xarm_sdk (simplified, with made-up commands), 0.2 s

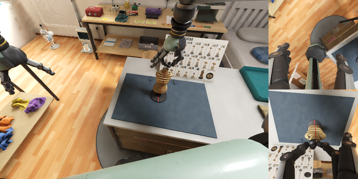R 522 -274 296, -1 0 -100, 24 97 0, 19, tips 0 -20 144, 23 88 141, 0 16 147, -23 84 143. L 497 344 330, 1 1 -100, 40 -92 0, 126, tips 0 76 145, 23 -74 147, 0 -74 147, -23 -74 147. Base. Camera 100 -13 678, 60 -11 -79, -19 -98 0
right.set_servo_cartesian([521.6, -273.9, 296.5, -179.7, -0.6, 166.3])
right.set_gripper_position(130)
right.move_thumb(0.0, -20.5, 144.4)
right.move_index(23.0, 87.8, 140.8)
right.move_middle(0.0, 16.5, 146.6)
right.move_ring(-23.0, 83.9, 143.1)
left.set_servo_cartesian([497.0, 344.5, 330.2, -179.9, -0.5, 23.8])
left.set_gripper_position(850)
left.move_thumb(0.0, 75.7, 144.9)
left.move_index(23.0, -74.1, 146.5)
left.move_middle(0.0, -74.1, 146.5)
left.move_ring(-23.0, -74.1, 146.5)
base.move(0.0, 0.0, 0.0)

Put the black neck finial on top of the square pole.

right.set_servo_cartesian([525.8, -264.8, 291.9, -180.2, -0.3, 166.2])
right.set_gripper_position(29)
right.move_thumb(0.0, -14.9, 142.4)
right.move_index(23.0, 89.7, 140.2)
right.move_middle(0.0, 7.0, 142.6)
right.move_ring(-23.0, 89.4, 139.4)
left.set_servo_cartesian([496.4, 344.1, 330.6, -179.9, -0.6, 23.8])
